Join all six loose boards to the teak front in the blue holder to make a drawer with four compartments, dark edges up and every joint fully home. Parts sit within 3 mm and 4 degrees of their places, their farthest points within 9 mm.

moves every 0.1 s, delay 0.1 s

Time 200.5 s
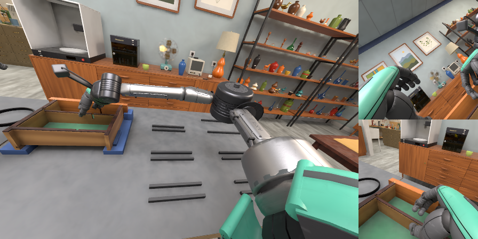C532 R421565351446584494465484592021t515529624i524565625m506565625r490540565l479539560e542527330 L389541328520554582473583452069t515495624i521411625m504411625r488411621l473410609e396556203 E458521

R500480500
R500487500
R500494499
hold
hold
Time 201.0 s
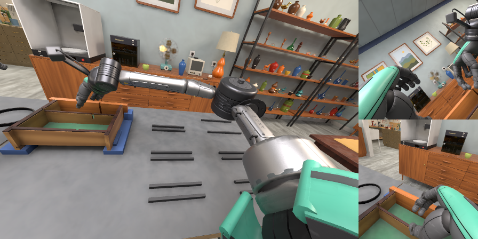C532 R421559351446584494465484592021t515529624i524565625m506565625r490540566l479539560e542525329 L389541328520554582473583452069t515495624i521411625m504411625r488411621l473410609e396556203 E458521

hold
R500500500e500495499 L500500500
R500501500e500495499 L500501500
Re500495498 Le503497500
Re500494498 Le504494500
Re500491497 L500499500e506491501
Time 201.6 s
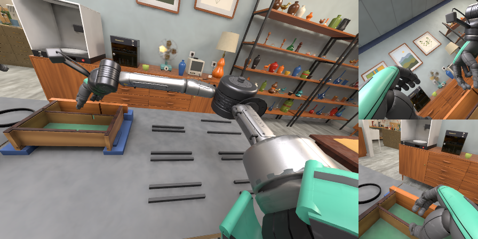C531 R421561351446584494465484592021t515529624i524565625m506565625r490540566l479539560e542525329 L388542328520554582473583451069t515495624i521411625m504411625r488411621l473410609e396557203 E458521

R501502500e499491496 Le508492501
Re499488496 L500501500e509490501
Re498487495 Le510489501
Re498487495 Le511487502
Re498486494 Le511485503
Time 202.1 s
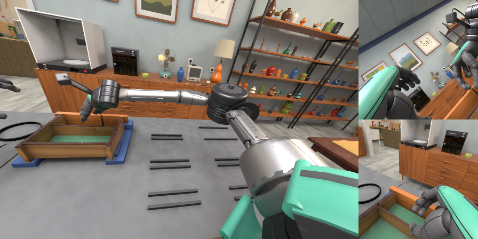C529 R417572355446584494465484592021t515529624i524565625m506565625r490540566l479539560e537529331 L384553332520554582473583452069t515495624i521411625m504411625r488411621l473410609e398561207 E458521

Re497486494 Le512485503
Re497486494 Le512484504
Re497486494 Le512483504
Re497487494 Le512483505
Re497487494 Le512483505
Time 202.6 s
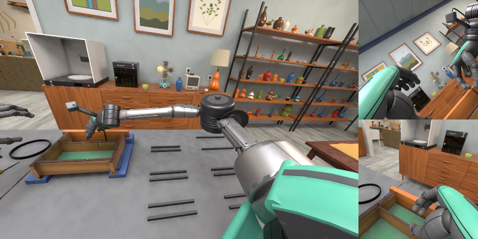C527 R412586360446584494464484592021t515529624i524565625m506565625r490540566l479539560e531535333 L379567336519554582473583452069t515495624i521411625m504411625r488411621l473410609e400567214 E458521

Re497487494 Le511482506
Re497488494 Le511482506
R501500500e497489494 Le510482507
R500498500e497491495 L501500500e509483507
Re497493496 Le508486506
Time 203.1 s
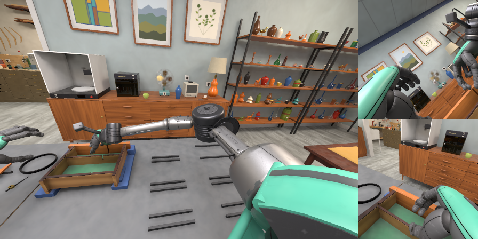C525 R408598363446584494464484592021t515529624i524565625m506565625r490540566l479539560e525541334 L376580340519554582473583452069t515495624i521411625m504411625r488411621l473410609e402569221 E458521

Re498494497 L500499500e506488505
Re499495498 Le505490504
R501499500 L500498500
hold
hold
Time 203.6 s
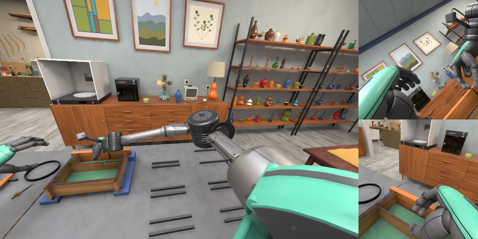C524 R407603365446584494464484592021t515529624i524565625m506565625r490540566l479539560e523544334 L374585341519554582473583452069t515495624i521411625m504411625r488411621l473410609e403571224 E458521

hold
hold
R500497500
R500490500
R500483500
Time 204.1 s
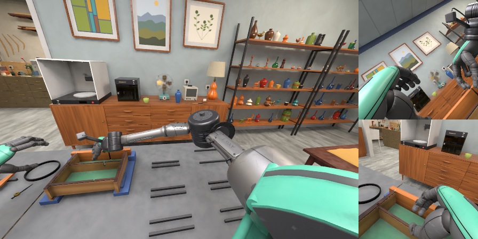C524 R407602364446584494464484592021t515529624i524565625m506565625r490540566l479539560e524543334 L374585341519554582473583452069t515495624i521411625m504411625r488411621l473410609e403571224 E458521

R500481500
R500484500
R500490500
hold
hold
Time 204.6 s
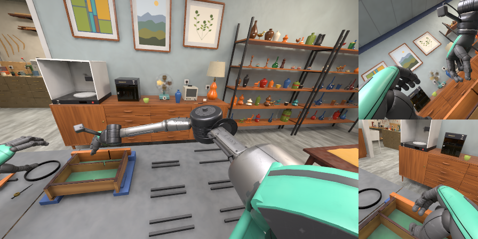C524 R407596365446584494464484592021t515529624i524565625m506565625r490540566l479539560e525540334 L374584341519554582473583452069t515495624i521411625m504411625r488411621l473410609e403571224 E458521

hold
R500499499 B499501494
B498504482
B497507469
B495509458
B494511448
B493514439
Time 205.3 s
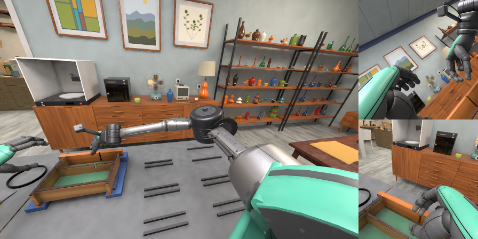C524 R407596364446584494464484592021t515529624i524565625m506565625r490540566l479539560e527540333 L374585341519554582473583452069t515495624i521411625m504411625r488411621l473410609e403571226 E458521

B493516432
B492516427
B492516424
B492517423
B493517424
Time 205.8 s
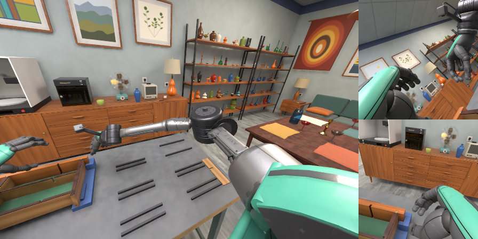C524 R407595364446584494464484592021t515529624i524565625m506565625r490540566l479539560e528540333 L374584341519554582473583452069t515495624i521411625m504411625r488411621l473410609e403571226 E458521

B493516428
B493514435
B493512443
B495510452
B496508463
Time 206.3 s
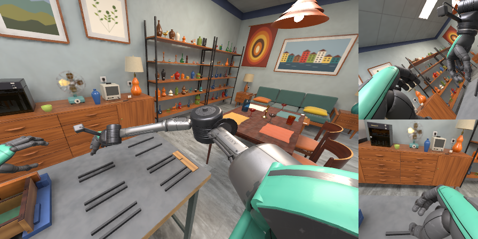C524 R407595364446584494464484592021t515529624i524565625m506565625r490540566l479539560e526540334 L374584341519554582473583452069t515495624i521411625m504411625r488411621l473410609e403571225 E458521

B497505475
B498503488
hold
hold
hold
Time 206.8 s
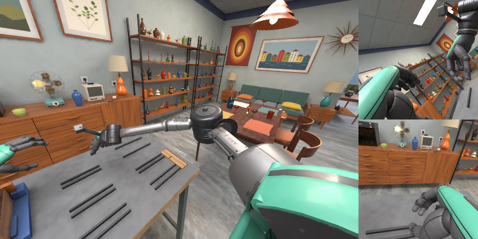C524 R407595364446584494464484592021t515529624i524565625m506565625r490540566l479539560e525540334 L374584341519554582473583452069t515495624i521411625m504411625r488411621l473410609e403571224 E458521

hold
hold
E512505
E538515
E572528
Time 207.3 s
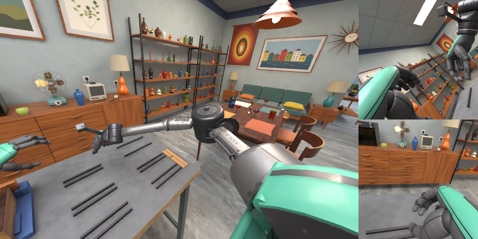C526 R413595369446584496468484593021t515529624i524565625m506565625r490540566l479539560e530540333 L380584347523554581471583453069t515495624i521411625m504411625r488411621l473410609e403570229 E460522

E603540
E620547
E620547
E602540
E569527
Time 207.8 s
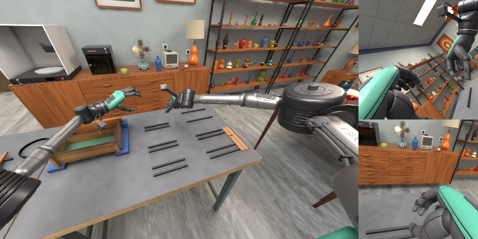C540 R505590395452584527524484596021t515529624i524565625m506565625r490540566l479539560e583534302 L465578395564554555450583476069t515495624i521411625m504411625r488411621l473410609e420565283 E493535

hold
hold
hold
hold
hold
hold
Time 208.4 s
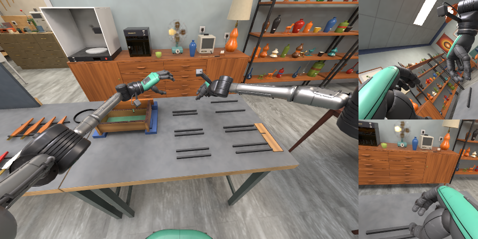C543 R526588394456584532536484592021t515529624i524565625m506565625r490540566l479539560e592533292 L487577399570554547448583483069t515496624i521411625m504411625r488411621l473410609e428564294 E501538

hold
Lt500501500i500498500
Lt500505501i501493501m500496501r500511498l500502501
Lt500511500i502491500m501490500r501532487l503524501
Lt500514499i502487499m502486500r502547463l506548485
Lt500512498i502492499m502487499r502536450l506548461
Li501494499r502517459l504525454
Li501497499l501504466
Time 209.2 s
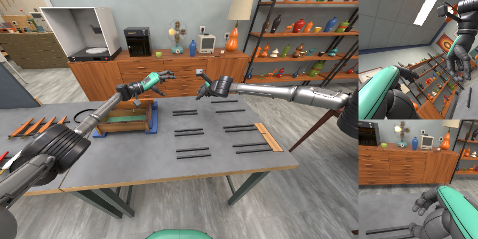C543 R526588394456584532536484592021t515529624i524565625m506565625r490540566l479539560e592533292 L487577399570554547448583483096t515512623i524396625m506395625r490460572l480463575e428564294 E501538

hold
Lr500500498
Rt500499501i500501501 Ll500500498
Rt500492502i500510503m500505502r500499503
Rt500479503i499520503m500517503r500497518l501498510
Rt500467500i498533500m499531502r498518546l500505533
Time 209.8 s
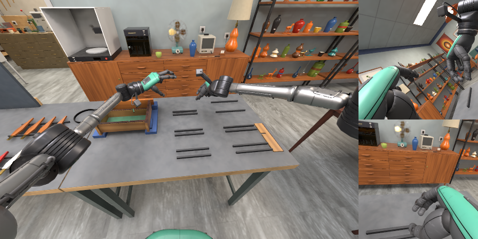C543 R526588394456584532536484592029t515525625i524571627m506567626r490540568l479539560e592533292 L487577399570554547448583483096t515513623i524394624m506394625r490460566l479461560e428564294 E501538

Rt500468497i498531496m498534499r497556552l496534547
Rt500478496r498562537l491562533
Rm499513497r500548511l492557511
Rr500521499l497532496
Rr500510498l501511496
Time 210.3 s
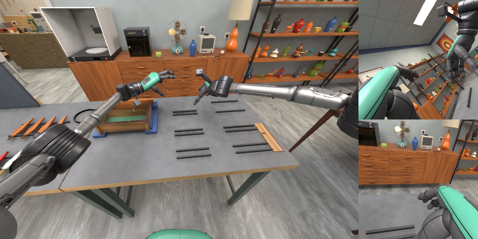C543 R526588394456584532536484592096t515489623i521601626m504605625r488600623l471596606e592533292 L487577399570554547447583483096t515513623i524394624m506394625r490460566l479461560e428564294 E501538

Ri500503499m500499500r500503499l501504498
R506501498499502500500t500505501i500497499m500493500r500495499l500498501 L494500496501501502500
R515504494497506499500t500511501i500491499m500487500r500489500l500492504 L484500491501502505500
R526506491495510498500t500514501m500487500r500489500l500490504 L472500484502502510500e470505487
R534508488494512498500t500504501i500501500m500499501r500494500l500497501 L464499477503503514500
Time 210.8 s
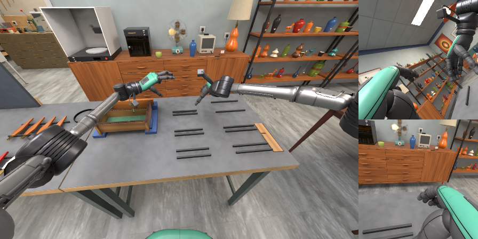C543 R529589393458585532540485591090t515493624i521597626m504599625r488600622l472598606e593533291 L483578397569556547444582484096t515513623i524394624m506394625r490460566l479461560e424564292 E501538

R539509487493514497500t500513501i500495501m500497500r500494500l500497501 L461499473503503516500
R542510486492516497500t500503500i500495500m500496500r500498500 L462500471502502517500
R543511486492516497500t500501499i500496500m500495500r500497500 L464499472502501518500
R543511486492516497500t500499499i500499500m500496500r500498500 L466499472502501518500
R543511486491516497500t501510500i500495500m500497500 L469498473502500518500e465481476
